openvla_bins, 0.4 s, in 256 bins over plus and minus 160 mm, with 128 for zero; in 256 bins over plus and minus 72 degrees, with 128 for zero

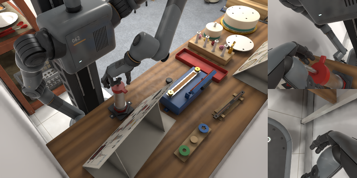R -344 363 1334, -27 29 92, 6 96 -28, 66, tips 16 5 124, 27 88 125, 6 88 125, -13 40 67. L -66 -27 825, 1 66 75, 99 -11 7, 67, tips 17 -5 124, 27 -88 125, 6 -88 125, -13 -40 66. Base. Camera 1621, -2 -64 -77

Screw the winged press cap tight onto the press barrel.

128 128 128 128 128 128 177 128 128 128 128 128 128 128 128 128 128 128 128 129 139 141 127 110 107 178 128 128 128 128 128 128 128 128 128 128 128 128 128 128 128
